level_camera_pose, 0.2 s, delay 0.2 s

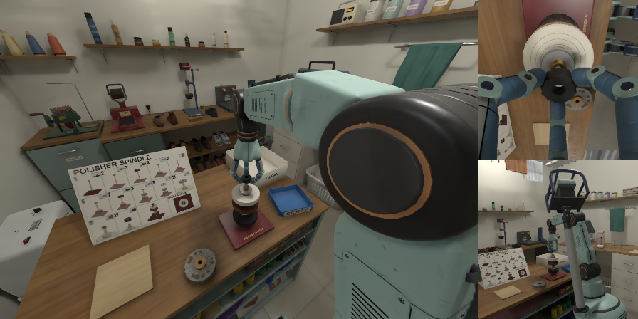R 25 354 435, 0 100 0, 1 0 -100, 30, tips 0 -22 146, 20 12 146, -20 11 146. Base. Camera 613, 0 54 84, 100 0 0
R506588359500600500501500400030t500500500i500500500m500500500 B500500500

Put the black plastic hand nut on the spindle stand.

R506593359501600500501500400015t500515494i481489490m519489490
